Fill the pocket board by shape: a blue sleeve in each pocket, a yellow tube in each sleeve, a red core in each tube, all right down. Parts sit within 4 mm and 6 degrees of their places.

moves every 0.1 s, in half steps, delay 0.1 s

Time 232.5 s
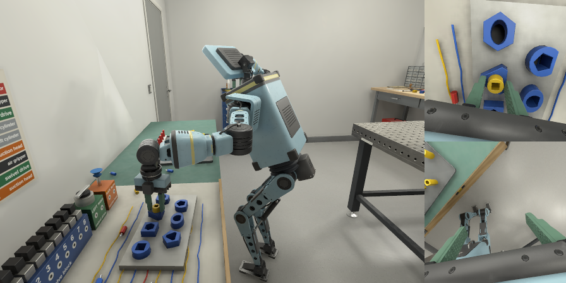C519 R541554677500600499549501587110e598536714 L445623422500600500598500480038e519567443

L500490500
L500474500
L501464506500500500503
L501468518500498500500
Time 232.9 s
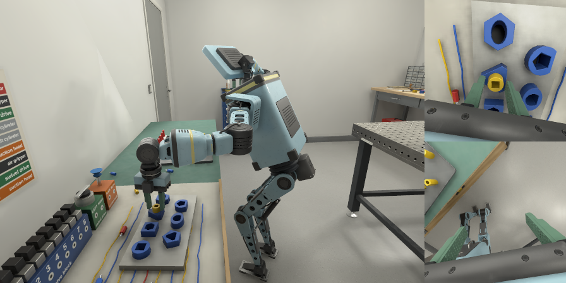C519 R541554677500600499549501587110e598536714 L445621422500600500598500480038e519567443

L503478542500494500500
L504490576500492500500e518506499
L505498607500490500500e516512499
L506500627500486500500e514508500
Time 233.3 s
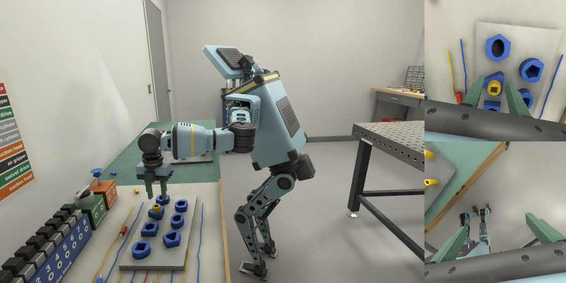C519 R541554677500600499549501587110e598536714 L445616431500600500599500484041e521566442

L510500638502484500500e502502500
L508502642502484500500e488498500
L508500642502486500500e470500503
L509502644502486500500e454500505
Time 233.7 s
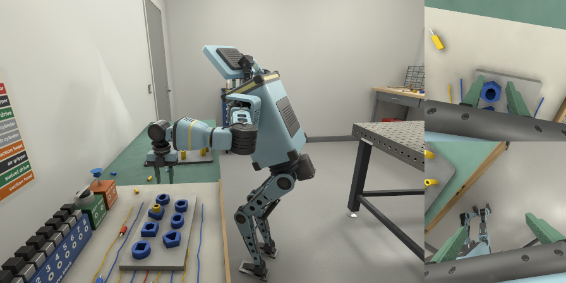C519 R541554677500600500549501587110e598535714 L447616460499600499600501495041e522567442

L509500644502484498500e438498508
L506498643502484500500e425492512
L508502642502484500500e410494520
L508500642502484500500e397492530
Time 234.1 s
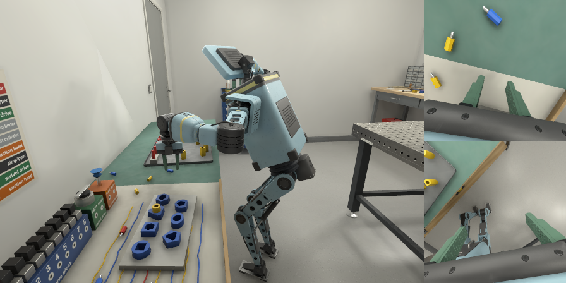C519 R541554677500600500549501587110e598536714 L448616490499600499600501506041e510566444

L508500642502486498500e385488542
L510502642502486498500
L510500640502484500500
L508500638500484500500
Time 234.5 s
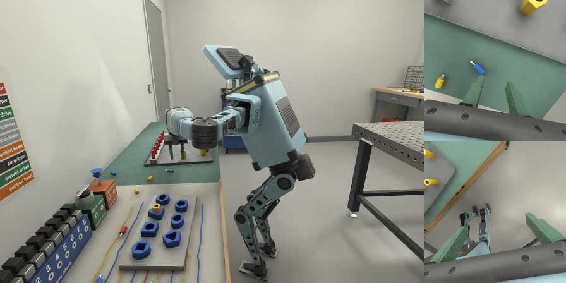C519 R541554677500600500549501587110e598536714 L450616521500600499598501517041e485564453

L508500628500486500500
L507500608502488500500e416488586
L504500576502492500500
L503498542
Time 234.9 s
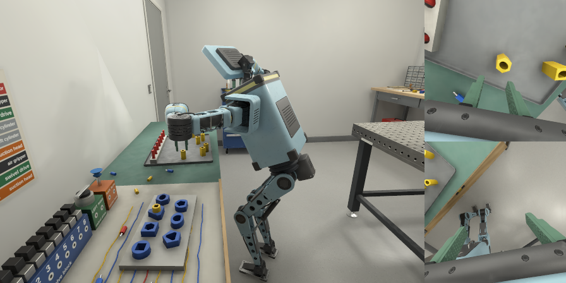C519 R541554677500600499549501587110e598536714 L451616548499600499596501528041e462562472

L503500518500498500500
hold
hold
hold
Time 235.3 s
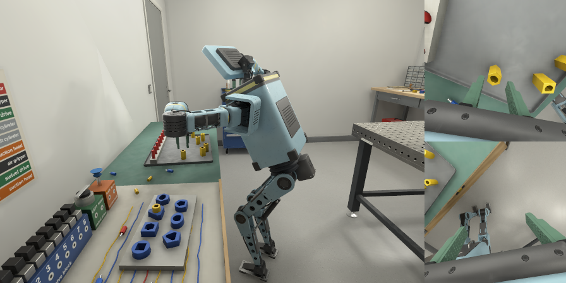C519 R541554677500600500549501587110e598536714 L452616554499600498596501530041e458561478

hold
L498510498
L497520496
L497526496
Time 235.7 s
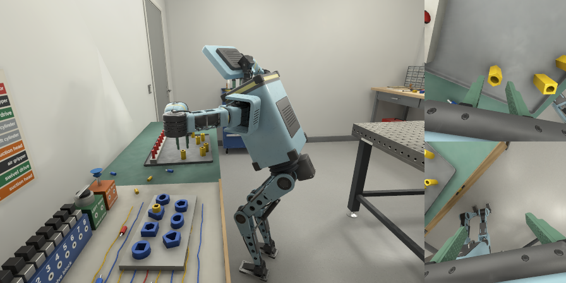C519 R541554677500600499549501587110e598536714 L451617554499600499596501529041e458561478

L500528498
L500522500
L500512500
hold
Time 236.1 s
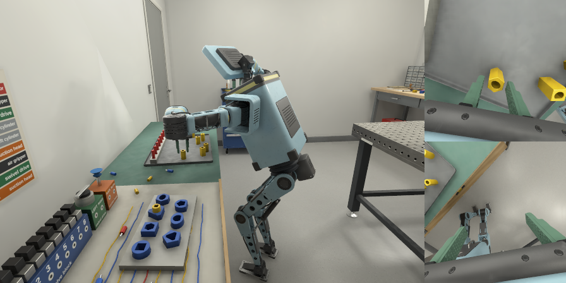C519 R541554677500600499549501587110e598536714 L451622553499600499596501529041e458563477

L500502500
L500500500500500500477
L500502500
hold
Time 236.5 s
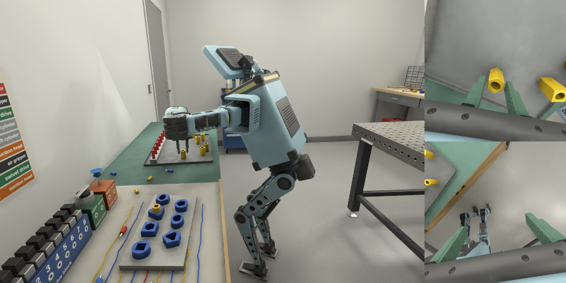C519 R541554677500600499549501587110e598536714 L451623553499600499596501530030e458563477

hold
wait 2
L500486498500498500500
L500464490500496500500
L499434468500488500500
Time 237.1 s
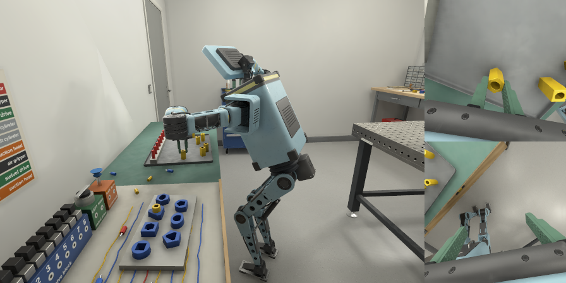C519 R541554677500600499549501587110e598536714 L451622553499600499595501530027e458563477

L497416440500480500500
L493430406502470500500
L491456382500462500500
L493480367500456500500
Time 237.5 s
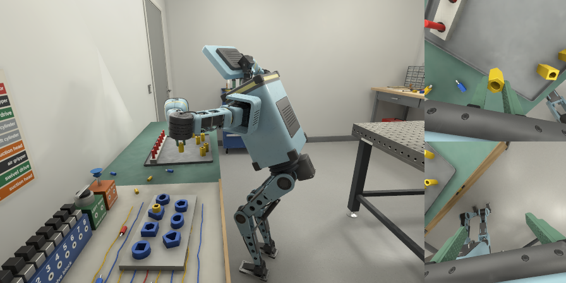C519 R541554677500600499549501587110e598536714 L450607541499600500590501544027e468561466

L493494363500454500500
L492502362498454500500e614524438
L491502364498456498500e604526453
L491500364500454498500e598522464
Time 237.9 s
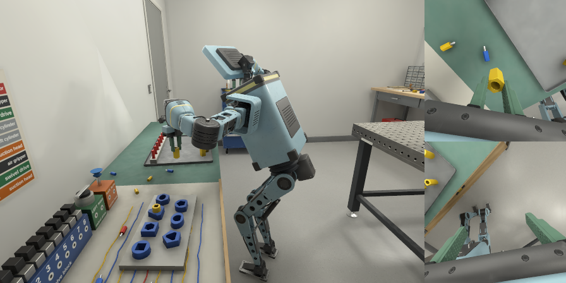C519 R541554677500600499549501587110e598536714 L449604511499600500571501571027e492564449

L490500362500454500500e591502475
L492502362498454500500e586480480
L492502360498454500500e573478486
L490500362498456500500
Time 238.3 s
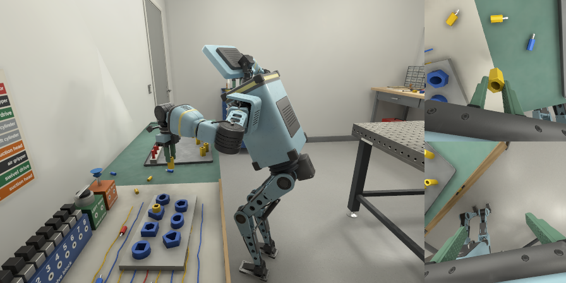C519 R541554677500600499549501587110e599536714 L448605482500600501542499591027e513565443

L490500362498456500500e538478496
L490502360498454500500e526472500
L490500360498454500500e510484500
L490498362498454500500e494496501
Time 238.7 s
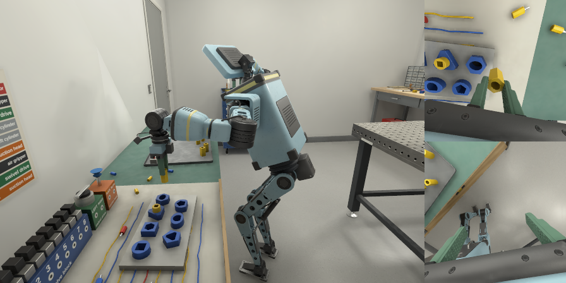C519 R541554677500600499549501587110e599536714 L446605452501600501510499600027e522561442

L490498362498454500500e480496501
L490502362498454498500e464496504
L491502368498456500500e450496504
L492506386496464501500e448496506
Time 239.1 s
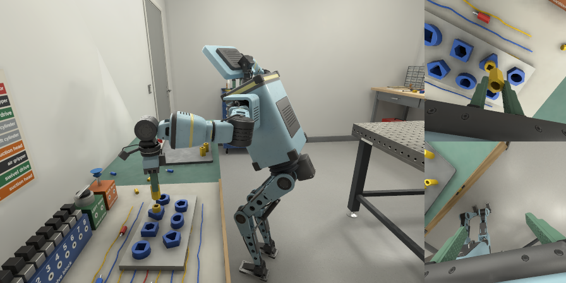C519 R541554677500600499549501587110e598536714 L445604422501600502475499597027e518560443

L492512408496470501500e447498508
L493518442498480498500e459502510
L496520472498492498500
L496512490498498500500
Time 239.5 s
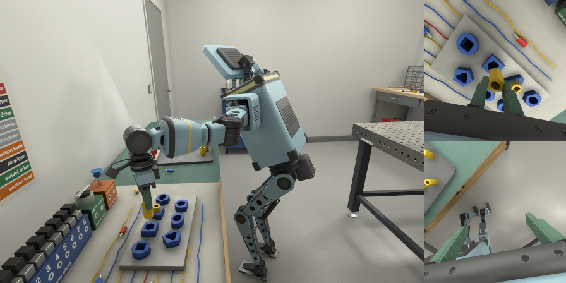C519 R541554677500600499549501587110e598536714 L444607403501600502454499589027e508560444

hold
hold
hold
hold
hold
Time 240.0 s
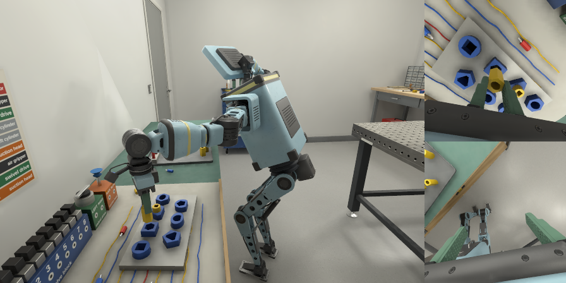C519 R541554677500600499549501587110e598536714 L444608401501600501453500588027e507560445

L498502500
hold
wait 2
L500510502
L502520502
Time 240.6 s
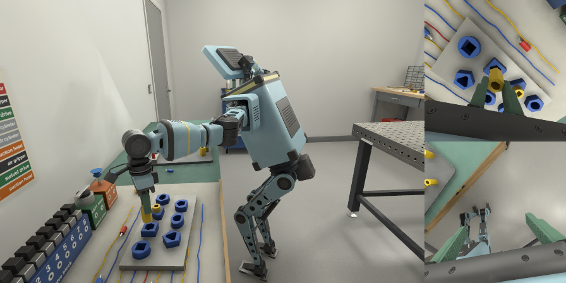C519 R541554677500600499549501587110e598536714 L444608401501600501453500588027e507560445

L502524502
L502522502
L502516500
L500514500
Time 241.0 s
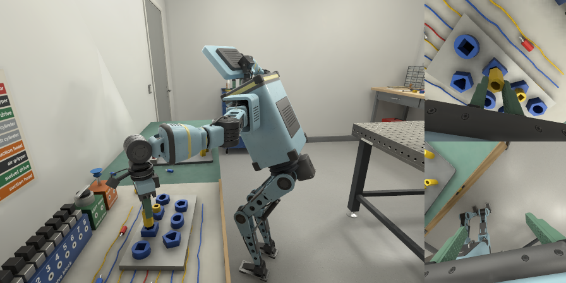C519 R541554677500600499549501587110e598536714 L444613402501600501453500588027e508561444

L500518500
L500522500
L500528500
L500530500
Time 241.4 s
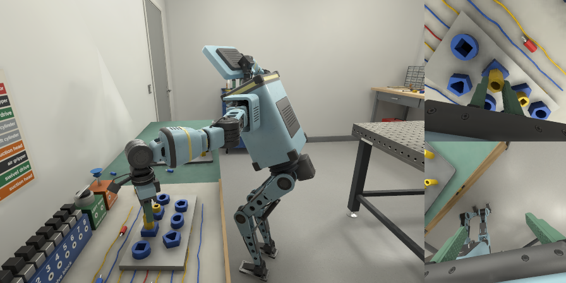C519 R541554677500600499549501587110e598536714 L444617402501600501453500588027e508562444

L500528500
L500520500
L500510500
L500504500
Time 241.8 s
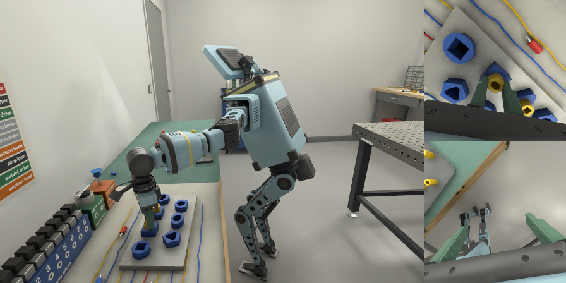C519 R541554677500600499549501587110e598536714 L444623402501600501453500588027e508563444

hold
hold
L500504500502500500511
hold
hold
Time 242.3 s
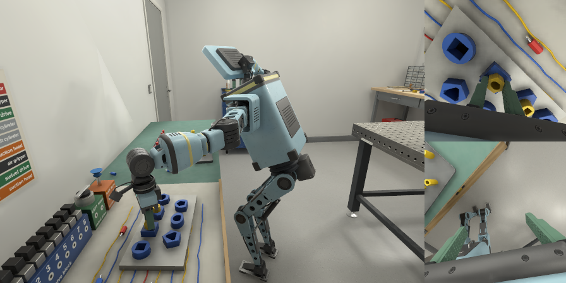C519 R541554677500600499549501587110e598536714 L444623402501600501453499588035e507563444

hold
L500488500
L500470500e506500501
L501462506500500500505
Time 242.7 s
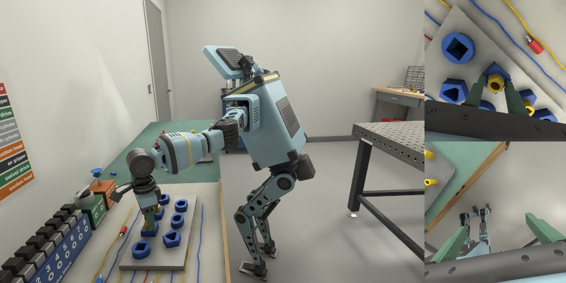C519 R541554677500600499549501587110e598536714 L444623402501600502453499588038e507563444

L499466518
L497476547500504500500
L495490582500510500500
L495498610500512500500e543502493
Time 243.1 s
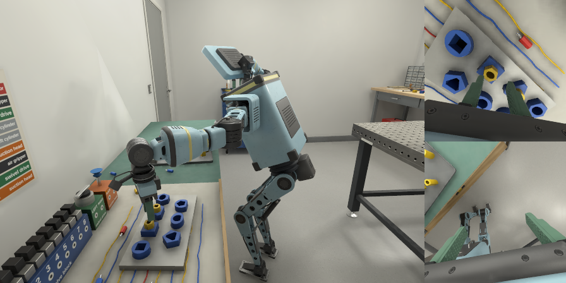C519 R541554677500600499549501587110e598536714 L444616407500600501454499589043e511562444

L495500632500514500500e536506494
L496500644502514500500e524502496
L499500648502516500500e512500498
L501502646502516500500e498502500
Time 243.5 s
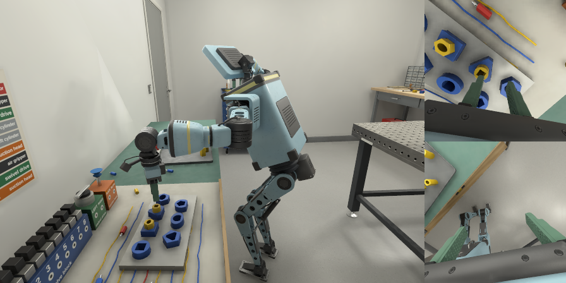C519 R541554677500600500549501587110e599535714 L443615433500600500463500593043e519562443

L503502645502514500500e486500502
L505502647502514500500e478502501
L507500649502516500500e464502504
L507500649502516500500e447500508
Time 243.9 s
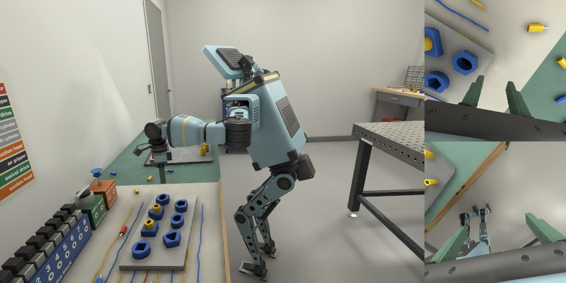C519 R541554677500600499549501587110e598535714 L443615464500600500474500597043e517562443

L511502646502516500500e433502515
L513500648502516500500e422504518
L515500645502516500500e407506529
L515500645502516500500
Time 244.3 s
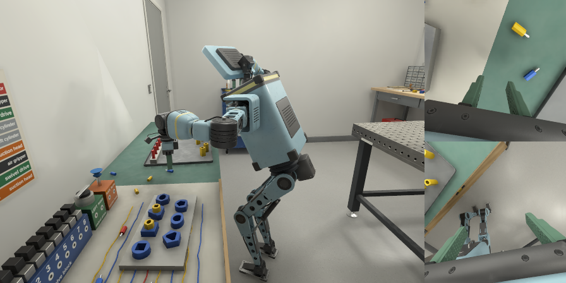C519 R541554677500600499549501587110e598536714 L445615496500600500486500599043e503562445

L519502645502516498500
L523500644502514498500
L524500642500514500500
L524500642500516500500
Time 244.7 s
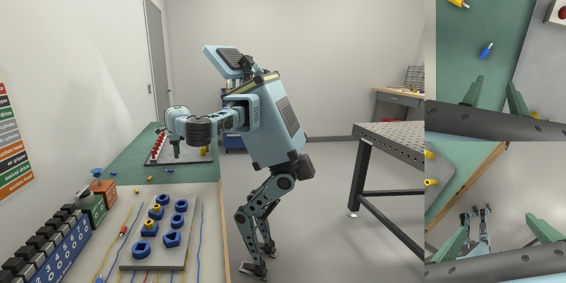C519 R541554677500600500549501587110e598536714 L449615527500600500497500600043e479563456

L527500644502516500500e391502616
L526500642502516500500e403498629
L528500639500516500500e416500637
L532500641500516500500e430504649
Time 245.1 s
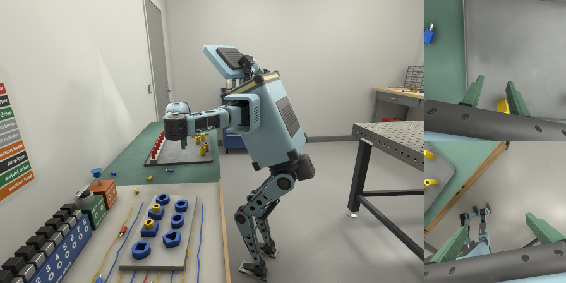C519 R541554677500600500549501587110e598536714 L454615558500600500509501600043e455564481

L532500641502514500500e449502652
L534502638500514500500e465502651
L534500638500516500500e481498651
L532500627502514500500
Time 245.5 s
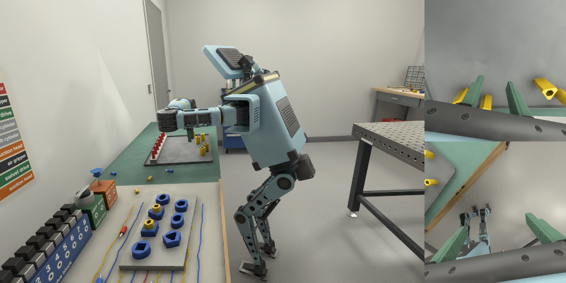C519 R541554677500600500549501587110e598536714 L461615588500600499520501598043e443564514

L527500609502512502500
L518502578502510502500
L511504543
L503504518
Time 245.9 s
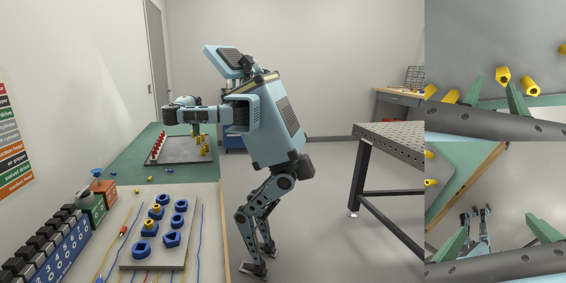C519 R541554677500600499549501587110e598536714 L467615612499600499529501596043e444564539

hold
hold
hold
L500510498
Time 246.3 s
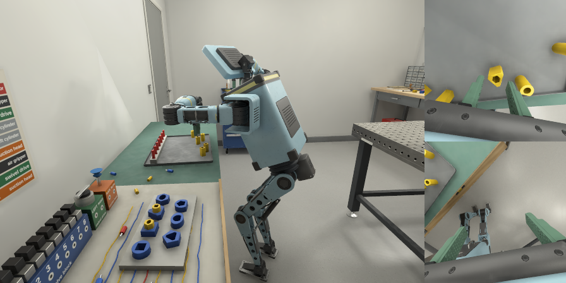C519 R541554677500600499549501587110e598536714 L468616614499600499529501596043e444565541

L502522498
L502528498
L500526500
L498520500
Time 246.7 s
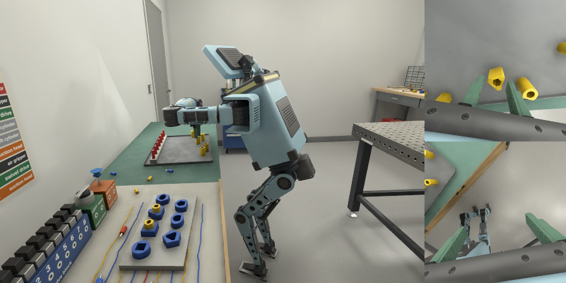C519 R541554677500600499549501587110e598536714 L468620614499600499529501596043e444567541

L500514500
hold
hold
L500500500500502500477
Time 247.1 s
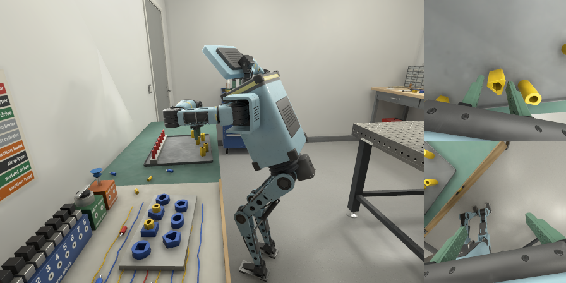C519 R541554677500600499549501587110e598536714 L468623614499600499529501596043e444569541

hold
hold
hold
hold
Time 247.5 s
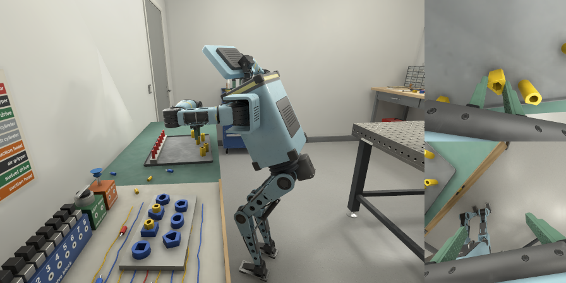C519 R541554677500600499549501587110e598536714 L468623614499600499530501595028e444569541

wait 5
L499484496
L496462488500498500500
L489434467500496500500
L481418442500494500500
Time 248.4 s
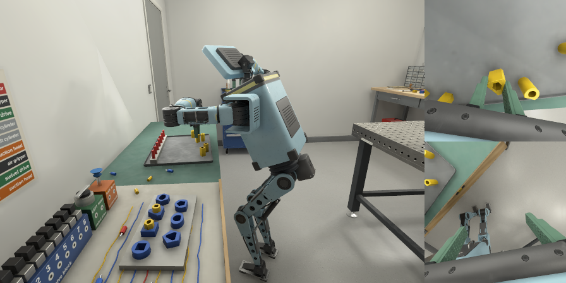C519 R541554677500600499549501587110e598536714 L467617612499600499529501596028e444567540

L472434411500490500500e494460410
L466464386498488498500
L463486370498486498500
L465496366500486498500
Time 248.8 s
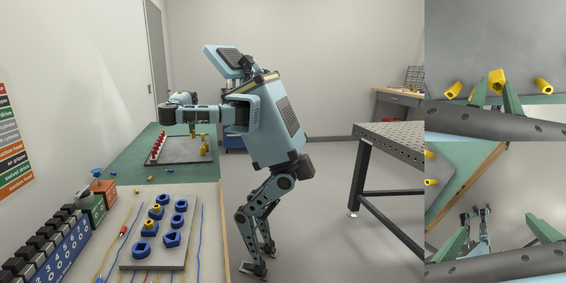C519 R541554677500600499549501587110e598536714 L461605591499600500522500598028e443560521

L467500366500486500500
L469500365498486500500
L471500365498486500500
L473502365500486500500
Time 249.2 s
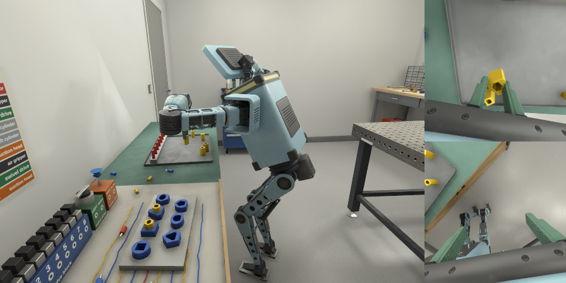C519 R541554677500600499549501587110e599536714 L454605562500600500511500599028e451561490

L477502364500488500500
L478500364498488500500
L480498363498486500500
L484500363500486500500
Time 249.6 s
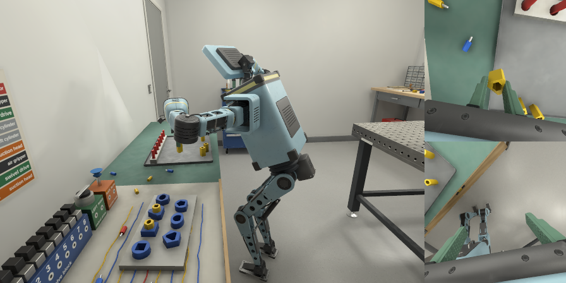C519 R541554677500600499549501587110e598536714 L449605532500600500502500600028e471562463

L488500362500486500500e615506431
L490500362498486500500
L492500362498486500500
L496500361498486500500
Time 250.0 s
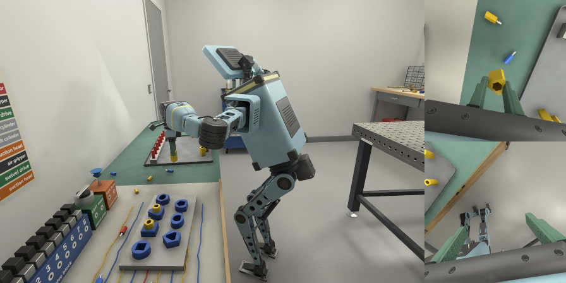C519 R541554677500600499549501587110e598536714 L447605502500600500491500600028e496563448

L501500362500486500500e586508480
L503500362500486500500
L505500364498486500500
L508500361498486500500e556500495
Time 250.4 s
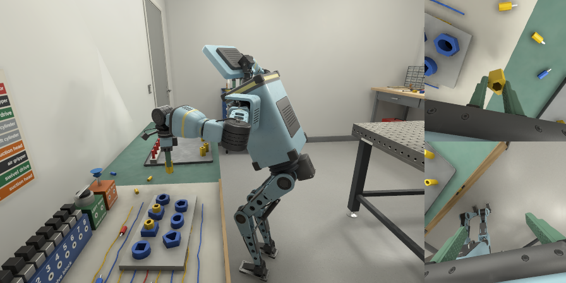C519 R541554677500600499549501587110e599536714 L448605472501600501481499598028e516564443

L513500362498486500500e546494499
L515500362498486500500e538476500
L517498364498486500500e524480500
L519498363498486500500e512490500
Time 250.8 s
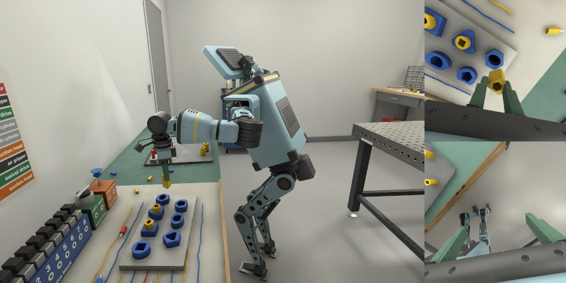C519 R541554677500600499549501587110e598536714 L451605442501600501471499596028e527561442

L525500364498486500500e502496500
L527500364498486500500e496496501
L529500366498488500500e484496501
L530502372498488498500e468494501
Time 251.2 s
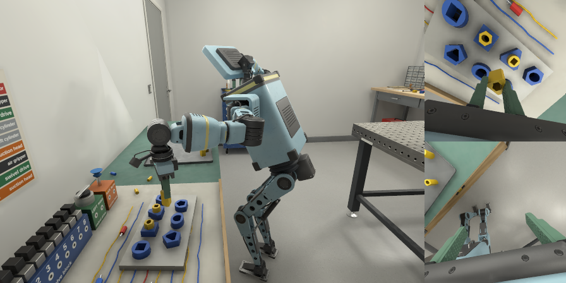C519 R541554677500600499549501587110e598536714 L457605413500600502461499592028e528560442

L529504390498488498500e466496503
L523506413498490500500
L514512447
L504518475
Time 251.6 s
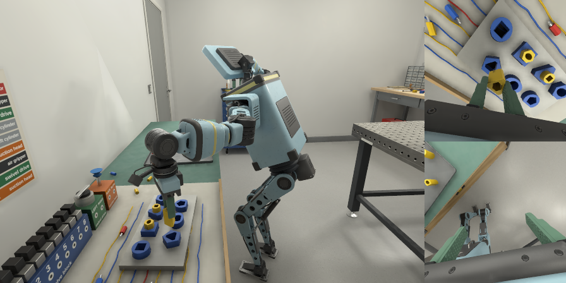C519 R541554677500600499549501587110e598536714 L464606391500600502454499589028e521559443

L499514492498500498500
hold
hold
hold
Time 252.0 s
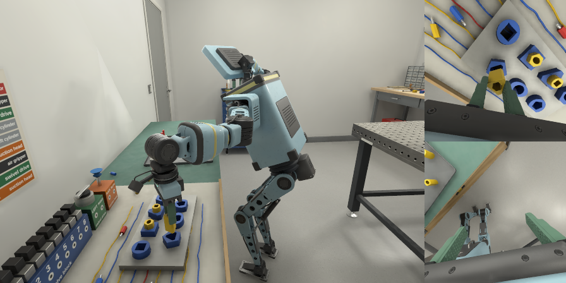C519 R541554677500600499549501587110e598536714 L464609390501600501454500589028e519559443

L498510500
L498520500500500502500
L498524500
L498520500
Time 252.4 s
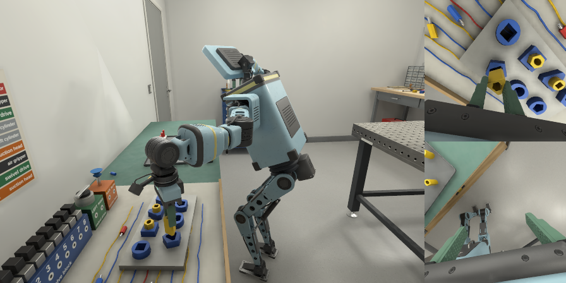C519 R541554677500600499549501587110e598536714 L464611390500600501454500589028e519560443

L498516502
L500514502
L502518500
L500522500
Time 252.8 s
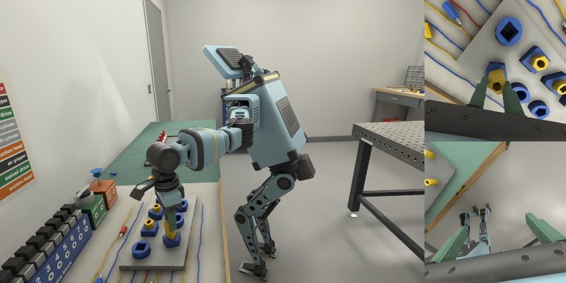C519 R541554677500600499549501587110e598536714 L464615390500600501453499589028e520562443

L498528500
L498532500
L500528500e500518500
L500520500
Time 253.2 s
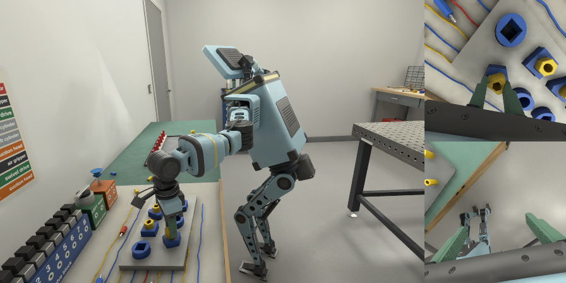C519 R541554677500600499549501587110e598536714 L464622390500600501454499589028e519564443

L500510500
L500504500
hold
hold
L500504500500500500511
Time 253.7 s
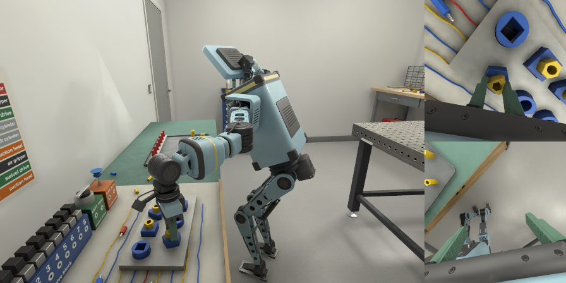C519 R541554677500600499549501587110e598536714 L464623390500600501454499589028e519566443

hold
hold
L500498500
L500488500
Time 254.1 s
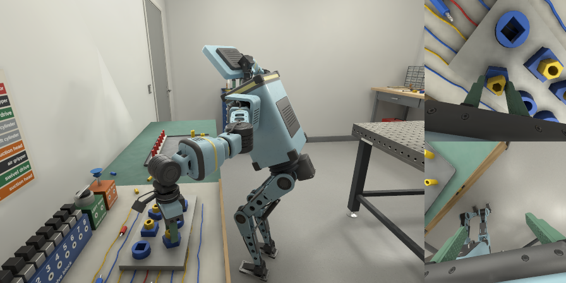C519 R541554677500600499549501587110e598536714 L464624390500600501454500589039e519566443

L500474500
L499466504500500500505
L492468513
L479478536500504500500
